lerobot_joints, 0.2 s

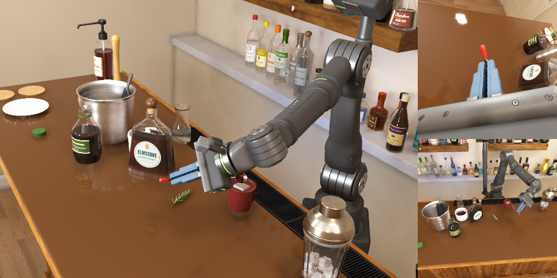R joints 22 23 75 -59 70 32, 498 -389 165, -6 -85 -53, -59 -39 70, 4. Camera 1434 -117 747, -88 -19 -44, -23 97 4
{"j1.pos": 22.2, "j2.pos": 23.4, "j3.pos": 74.6, "j4.pos": -59.0, "j5.pos": 70.5, "j6.pos": 31.7, "grip.pos": 3}

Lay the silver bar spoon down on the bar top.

{"j1.pos": 26.7, "j2.pos": 20.8, "j3.pos": 73.4, "j4.pos": -36.8, "j5.pos": 62.7, "j6.pos": 16.3, "grip.pos": 0}
